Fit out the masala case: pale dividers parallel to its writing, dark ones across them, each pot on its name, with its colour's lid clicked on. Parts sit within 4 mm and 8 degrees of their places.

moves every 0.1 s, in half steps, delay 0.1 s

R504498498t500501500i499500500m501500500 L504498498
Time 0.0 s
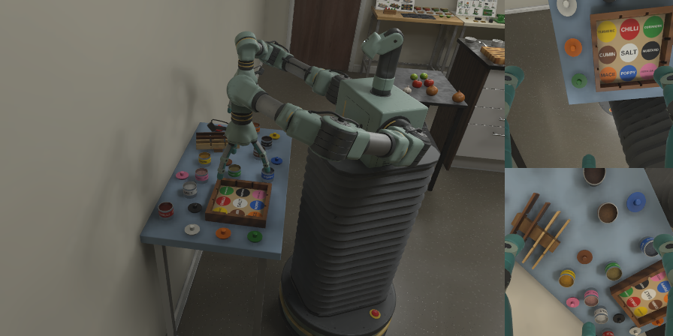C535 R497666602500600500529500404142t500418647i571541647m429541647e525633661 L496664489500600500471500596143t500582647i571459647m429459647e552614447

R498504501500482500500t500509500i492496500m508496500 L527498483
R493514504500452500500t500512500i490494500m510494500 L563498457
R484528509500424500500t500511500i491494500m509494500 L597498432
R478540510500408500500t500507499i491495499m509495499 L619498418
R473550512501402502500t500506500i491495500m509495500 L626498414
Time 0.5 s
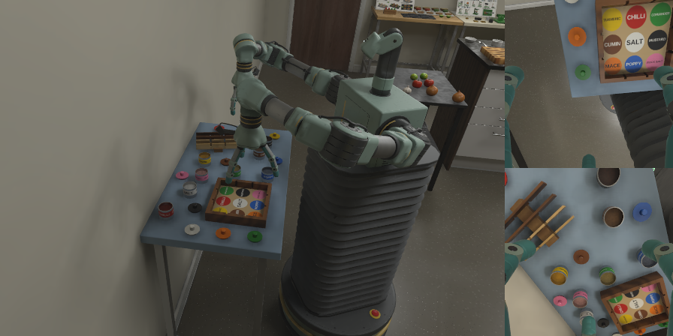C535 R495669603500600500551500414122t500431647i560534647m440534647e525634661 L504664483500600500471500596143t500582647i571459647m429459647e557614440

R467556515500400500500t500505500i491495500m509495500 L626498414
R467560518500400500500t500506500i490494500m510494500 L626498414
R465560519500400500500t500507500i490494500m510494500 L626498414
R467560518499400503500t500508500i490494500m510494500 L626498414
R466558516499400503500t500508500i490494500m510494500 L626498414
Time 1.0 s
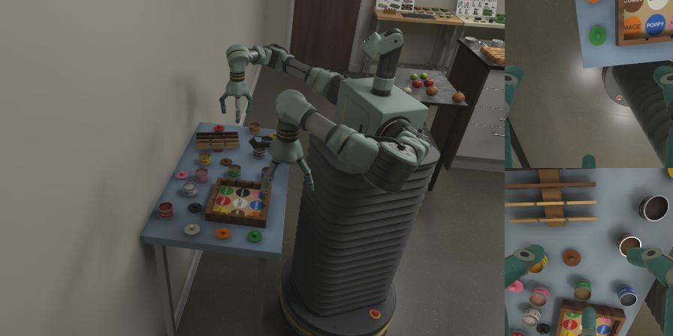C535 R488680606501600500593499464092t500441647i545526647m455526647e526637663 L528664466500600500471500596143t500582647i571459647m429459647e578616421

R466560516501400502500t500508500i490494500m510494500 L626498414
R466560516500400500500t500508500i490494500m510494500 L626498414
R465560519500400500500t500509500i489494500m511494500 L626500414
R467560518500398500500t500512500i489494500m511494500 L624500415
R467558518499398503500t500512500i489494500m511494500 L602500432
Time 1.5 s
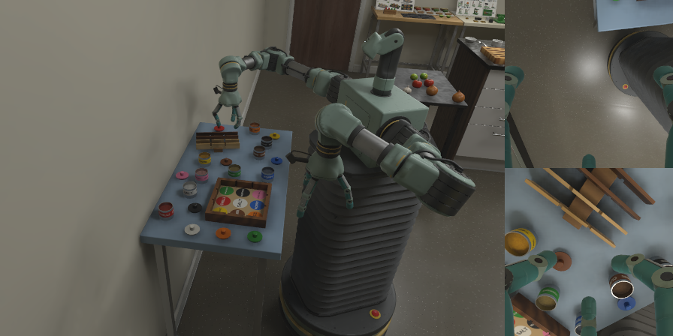C535 R481693609501600500595499530060t500455647i530517647m470517647e526640663 L552664449499600500471500596143t500582647i571459647m429459647e605620409

R467558518499398503500t500512500i490494500m510494500 L566500458
R465560519498400501500t500512500i495497500m505497500
R463560520500400500500t500513500i496498500m504498500 L511498494
R463560520500400500500t500504500i497498499m503498499
R468556517501400502500t500507497i487493494m513493494
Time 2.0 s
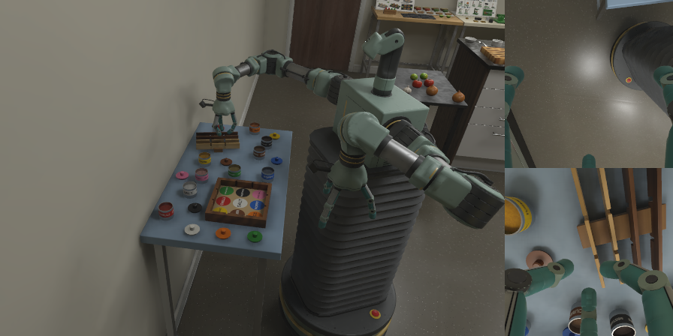C535 R474704613500600500555500583030t500475647i519511647m481511647e525643662 L563664442500600500471500596143t500582647i571459647m429459647e620625406

R474546514499400503500t500505500i499500500m501500500
R479536511499400503500t500508498i494496497m506496497
R486524508500418500500t500513495i488493493m512493493
R493512504500446500500t500499501i505502502m495502502
Ri509505504m491505504 L501498502
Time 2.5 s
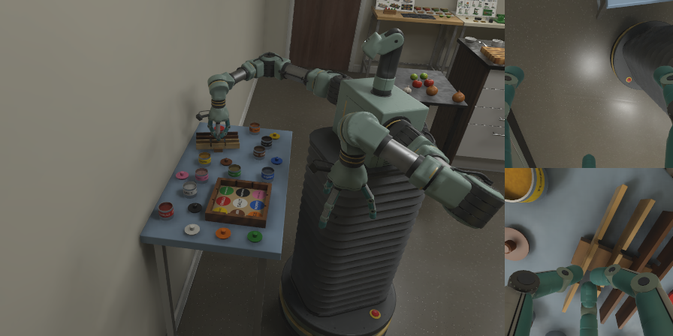C535 R469713615500600500495500600004t500487643i507504641m493504641e523645660 L563664442500600500471500596143t500582647i571459647m429459647e620625406

hold
hold
R503496501
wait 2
L503496501
R503494501 L504494500
hold
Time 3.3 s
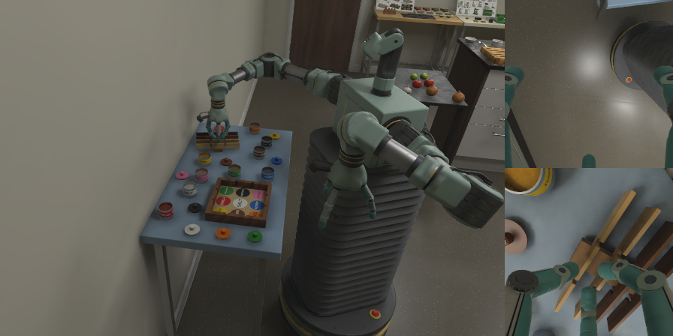C535 R469713615500600500488500599025t500479647i518510646m482510646e523645660 L563664442500600500471500596143t500582647i571459647m429459647e620625406

hold
hold
R503498501
R500504500
R498514501
R497526499
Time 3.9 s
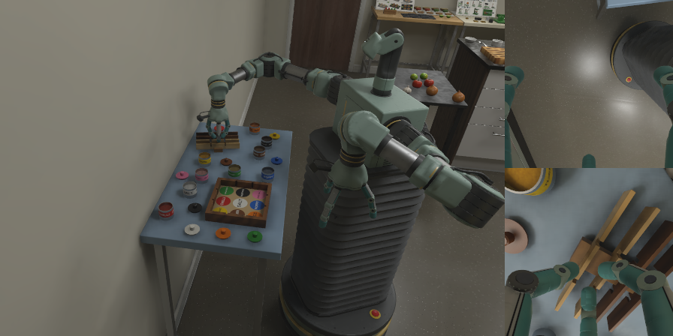C535 R469713615500600500488500599025t500479647i518510646m482510646e523645660 L563664442500600500471500596143t500582647i571459647m429459647e620625406

R500536500
R501538497
R504536498
R502524499
hold
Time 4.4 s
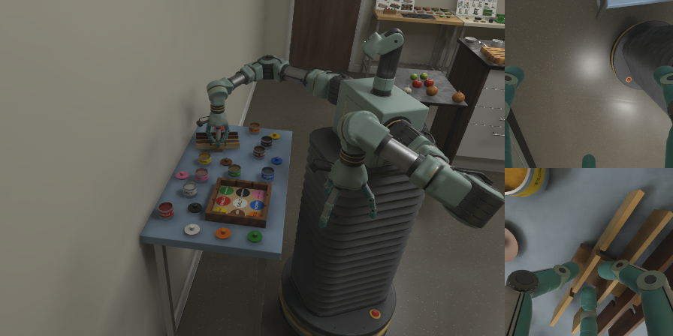C535 R468720615500600500488500599025t500479647i518510646m482510646e522648659 L563664442500600500471500596143t500582647i571459647m429459647e620625406

hold
R502498499
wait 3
R503498501t500505500i497498500m503498500
Ri496498500m504498500
Rt500505500i496498500m504498500
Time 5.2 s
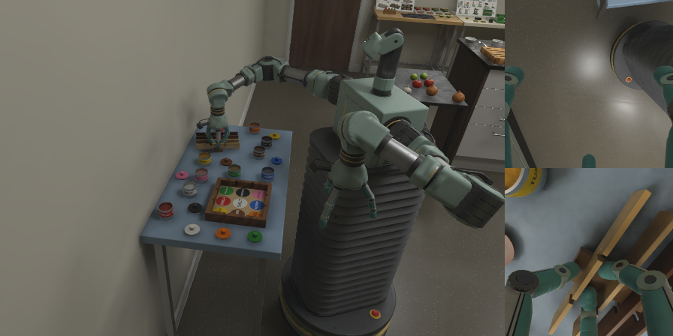C535 R468721615500600500488500599024t500480647i517510646m483510646e522649659 L563664442500600500471500596143t500582647i571459647m429459647e620625406

Rt500505500i496498500m504498500
Rt500505500i496498500m504498500
Rt500505500i496498500m504498500
Rt500500499i498499500m504497500
Ri501500500m505497500
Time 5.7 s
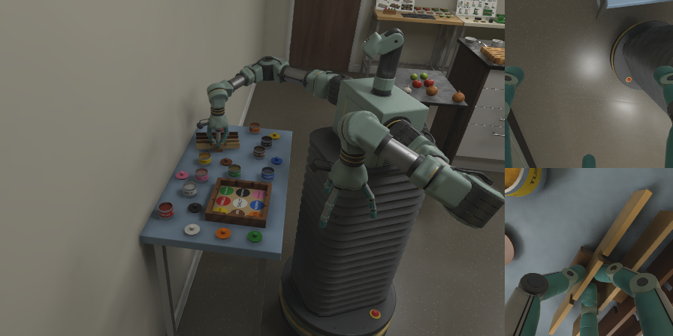C535 R469721615500600500488500599011t500488647i512507647m488507647e522649659 L563664442500600500471500596143t500582647i571459647m429459647e620625406

Rt500503499i498498499m502498499
Rt500515493i485491491m513492491
Rt500525486i473484480m524485480
Rt500530479i470481472m530480471
Rt500529480i472481473m529481472
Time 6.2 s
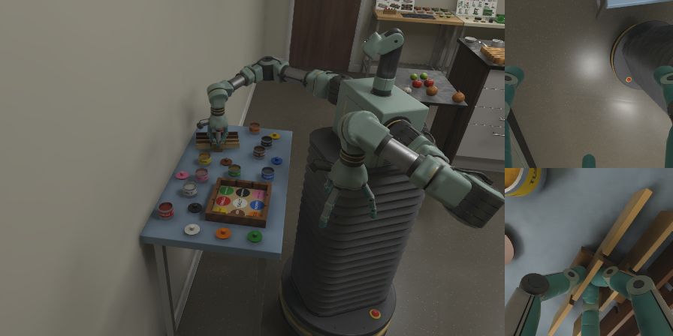C535 R469722615500600500488500599002t500489646i506506645m494506645e522649659 L563664442500600500471500596143t500582647i571459647m429459647e620625406

R502492499t500528481
R502470499
R503446494498498501500
R514430467498488501500
R527432433498474501500
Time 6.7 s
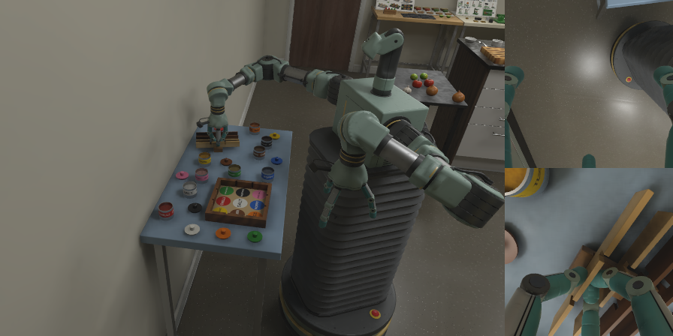C535 R468719615500600500488500599001t500490646i505506644m495506645e522647659 L563664442500600500471500596143t500582647i571459647m429459647e620625406

R541448399501462502500
R547468377501454502500
R552484365501450502500
R553492362500448500500
R555494361498448501500
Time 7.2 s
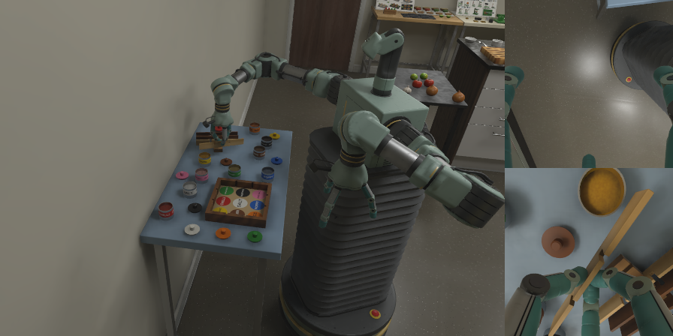C535 R475710597499600500466500594001t500490646i505506644m495506645e518643653 L563664442500600500471500596143t500582647i571459647m429459647e620625406

R554496364498448501500
R554496364498448501500
R554496364498446501500
R553496362498446501500
R553496362498446501500
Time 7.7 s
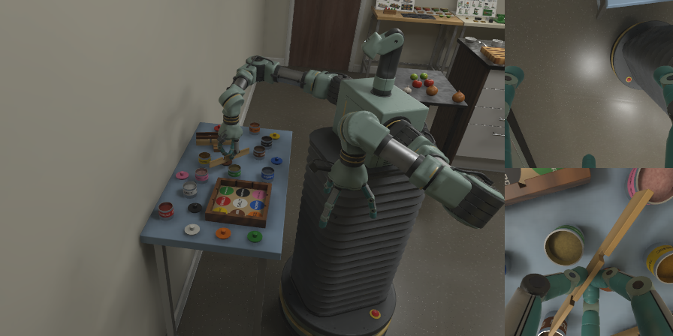C535 R485709570498600499435500576001t500490646i505506644m495506645e508642637 L563664442500600500471500596143t500582647i571459647m429459647e620625406

R553496362498448501500
R554494364498448501500
R554494364498448501500
R552496365496448502500
R551498370496448500500
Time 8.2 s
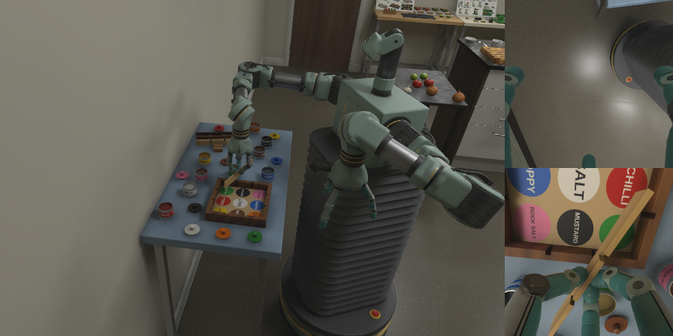C535 R495709543498600498413499549001t500490646i505506644m495506645e501641614 L563664442500600500471500596143t500582647i571459647m429459647e620625406

R547502381496450500500
R539506404497456499500
R529510428498464501500
R518510458
R512506480498488501500
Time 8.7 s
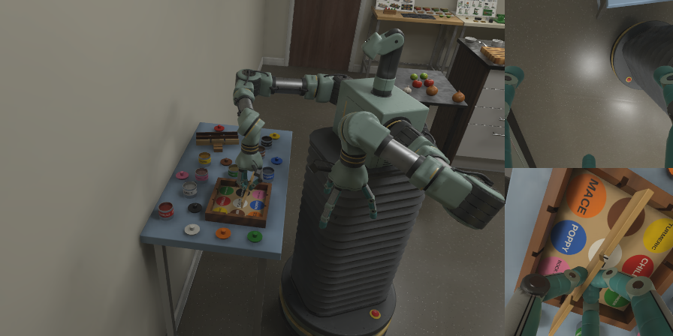C535 R503710521499600496402500519001t500490646i505506644m495506645e500641593 L563664441500600500471500596143t500582647i571459647m429459647e620625406

hold
R503498501
hold
hold
hold
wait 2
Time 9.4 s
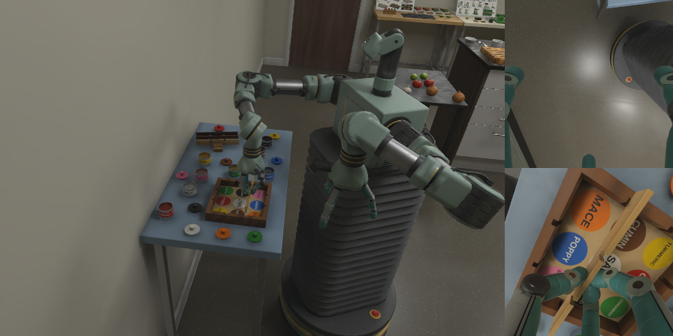C535 R504711518499600496401500513001t500490646i505506644m495506645e500641590 L563664442500600500471500596143t500582647i571459647m429459647e620625406

R500498504
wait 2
R500500504499500498500
R501504506498500496500
R499508507497500495500
R501512506
R500512504
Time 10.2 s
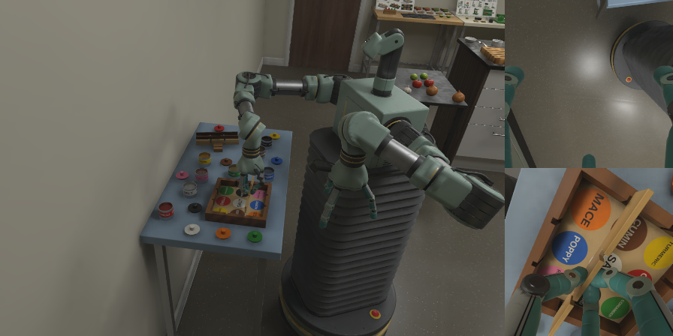C535 R504711518500600495401501514001t500490646i505506644m495506645e500642591 L563664442500600500471500596143t500582647i571459647m429459647e620625406

R500508504
R497504504
R496500505
R495500503
R497500506
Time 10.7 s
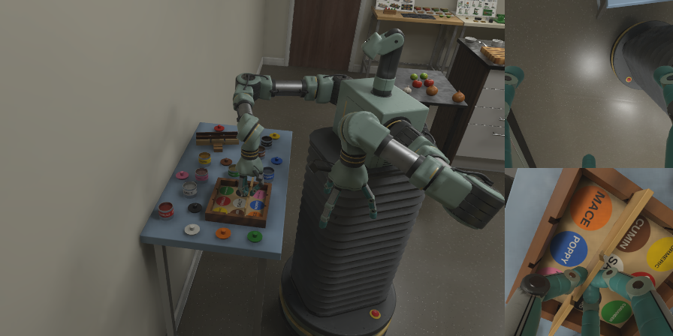C535 R503713519501600494401502513001t500490646i505506644m495506645e500644592 L563664442500600500471500596143t500582647i571459647m429459647e620625406

R500504509500502500500
R503504510502502499500
R504504507504502498500
R506504506506500499500m528481473
R506502506504496500500
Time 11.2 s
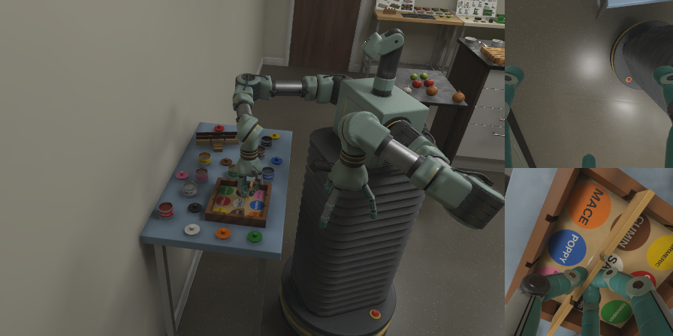C535 R503714519502600495401502514001t500490646i505506644m495506644e500644592 L563664441500600500471500596143t500582647i571459647m429459647e620625406

hold
R506502506502496499500
R505504504
R502506504504500498500
R500508500
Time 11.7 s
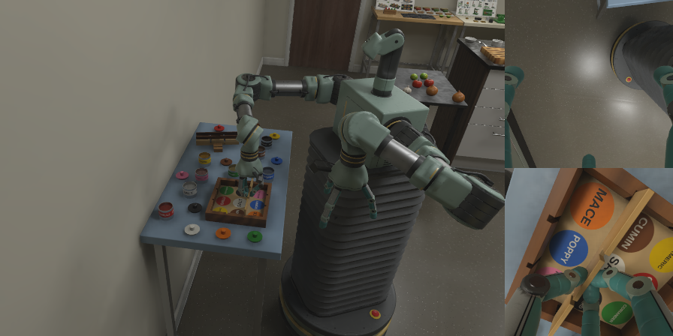C535 R503715519502600497401503513001t500490646i505506644m495506644e500644591 L563664442500600500471500596143t500582647i571459647m429459647e620625406

R500508500
R500512500
R501512502
R501514502
R501514502
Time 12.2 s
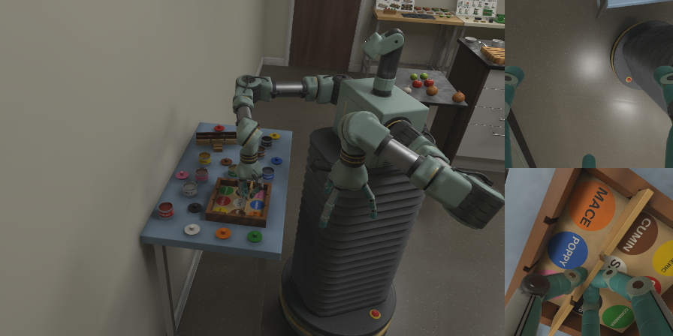C535 R503717519503600498401503513001t500490646i505506644m495506644e500645590 L563664442500600500471500596143t500582647i571459647m429459647e620625406

R501514502
R501512502
R501512502
R501510502
hold
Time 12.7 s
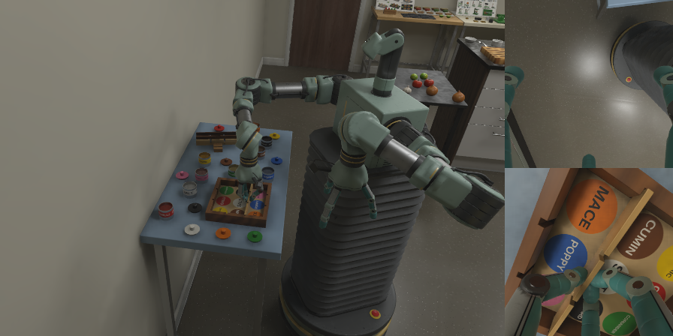C535 R503720519503600498401503513001t500490646i505506644m495506644e500647589 L563664442500600500471500596143t500582647i571459647m429459647e620625406

hold
hold
Rt500526482i474482475m527482474
Rt500513493i486490490m514490490
Rt500499500i500500501m500500501
Rt500498500i501501500m499501500
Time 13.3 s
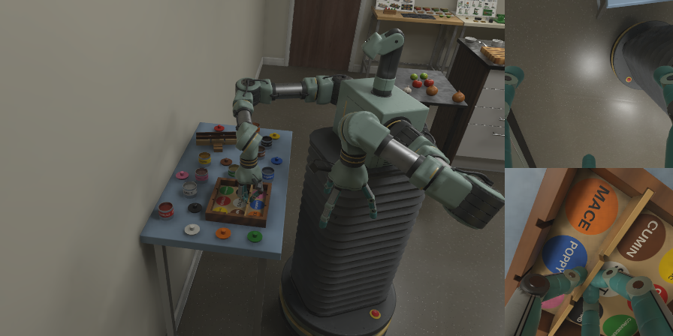C535 R503721519503600498401503513002t500490646i505506644m495506645e500648589 L563664442500600500471500596143t500582647i571459647m429459647e620625406

Rt500498500i502501500m498501500
Rt500497499i503501499m498501499
Rt500493500i507503500m493503500
Rt500493500i508503501m492503501
R502498504i507502502m492502502
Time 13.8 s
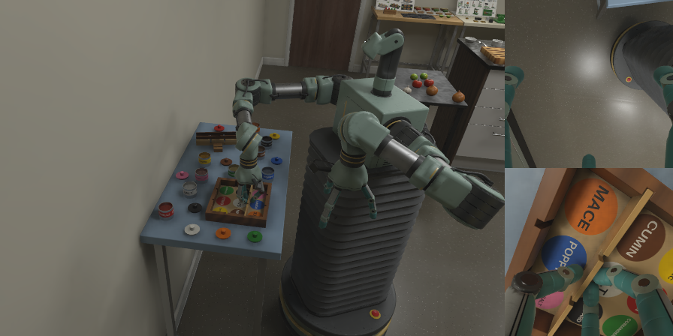C535 R503721519503600498401503513014t500483646i511509645m489509645e500648589 L563664442500600500471500596143t500582647i571459647m429459647e620625406

Ri505501501m495501501
Ri503500501
R500480504
R499454507m499500500
R492436532500510500500
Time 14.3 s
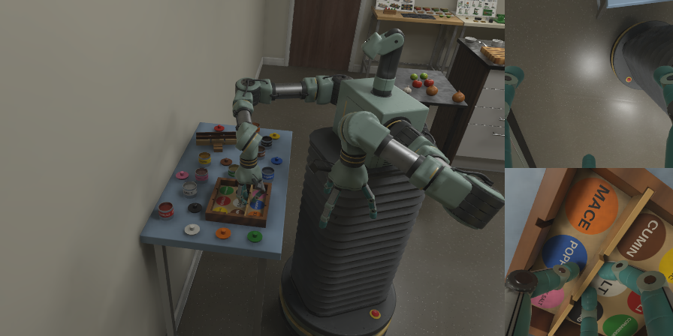C535 R503720519503600498401503513024t500479646i517510646m483510646e500648589 L563664442500600500471500596143t500582647i571459647m429459647e620625406

R480438568501524502500
R467454607501540502500
R456474633501548502500
R453488644500550500500
R451498649500552500500
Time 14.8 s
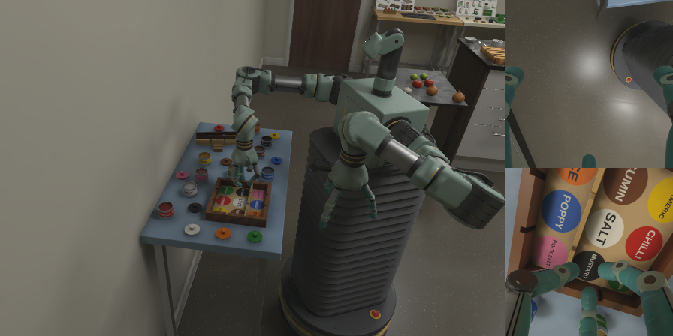C535 R498711534501600498405502532025t500479646i517510646m482510647e500641603 L563664442500600500471500596143t500582647i571459647m429459647e620625406

R451500649502552499500
R453502648503552501500
R453502648503550501500
R453504648503550501500
R451504649502552499500
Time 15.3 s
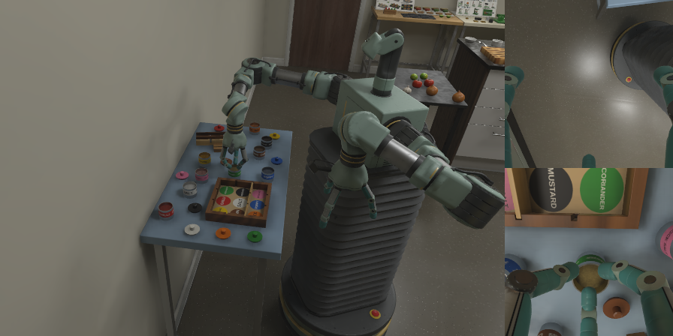C535 R488712563501600498422502562025t500479646i517510646m482510647e505641629 L563664442500600500471500596143t500582647i571459647m429459647e620625406

R451504649502552499500
R450502647500552500500
R450502647501550502500
R450502647503552501500
R453502648503552501500
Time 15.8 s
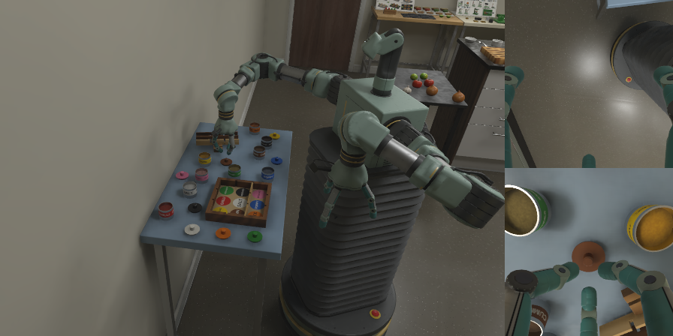C535 R478713591500600498447502585025t500479646i517510646m482510647e515642649 L563664442500600500471500596143t500582647i571459647m429459647e620625406

R454502643503552501500
R456502637503550501500
R462502618502546499500
R470502596502538499500
R481500565500528500500
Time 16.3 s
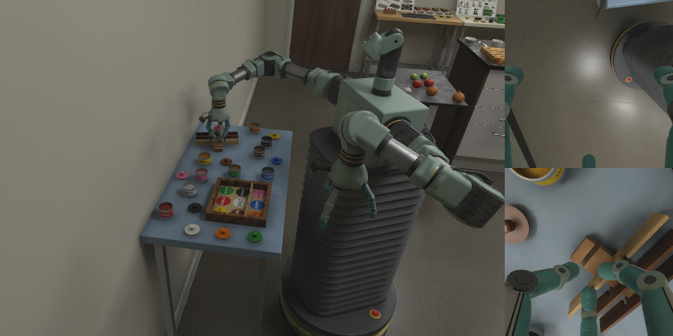C535 R469714618500600499479501598025t500479646i517510646m482510647e524644660 L563664442500600500471500596143t500582647i571459647m429459647e620625406

hold
hold
hold
hold
hold
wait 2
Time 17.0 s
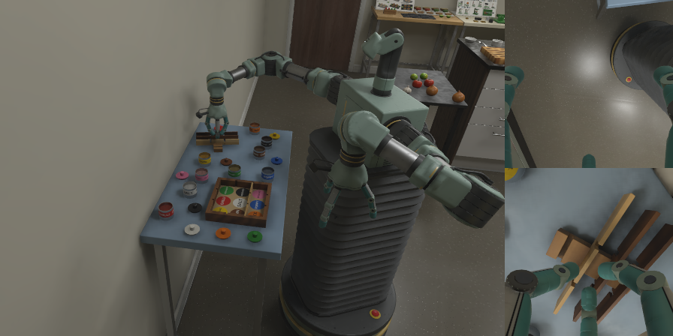C535 R467714624500600499488501599025t500479646i517510646m482510647e526644663 L563664442500600500471500596143t500582647i571459647m429459647e620625406

R503496496
hold
hold
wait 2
R503516501
R504536503503500501500
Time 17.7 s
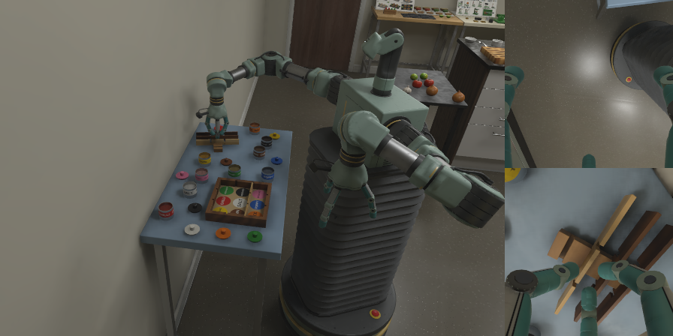C535 R467714623500600499488501599025t500479646i517510646m482510647e525644662 L563664442500600500471500596143t500582647i571459647m429459647e620625406

R504546503
R503542501
R502526499
hold
hold
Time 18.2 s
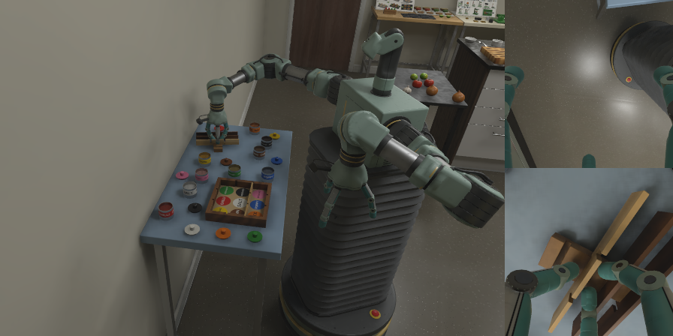C535 R467721624500600501488499599025t500479646i517510646m482510647e525647662 L563664442500600500471500596143t500582647i571459647m429459647e620625406

hold
hold
Rt500504500i496498500m504497500
R503498501
Rt500504500i496497500m504497500
Rt500504500i496497500m505498500
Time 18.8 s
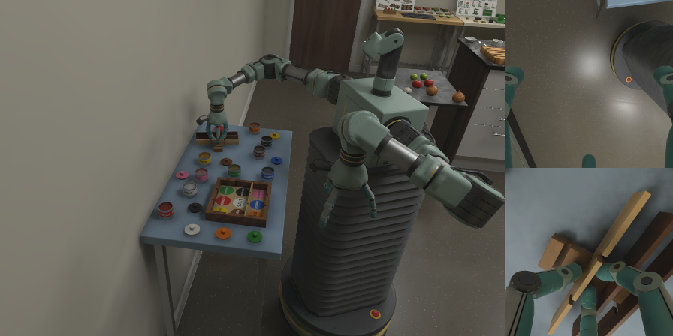C535 R467721624500600501488499599018t500483646i514509647m485508647e525647662 L563664442500600500471500596143t500582647i571459647m429459647e620625406

Rt500504500i496497500m505498500
Rt500504500i495498500m505498500
Rt500502500i495497500m505497500
Rt500499500i500500499m505497500
Ri501500499m505496499
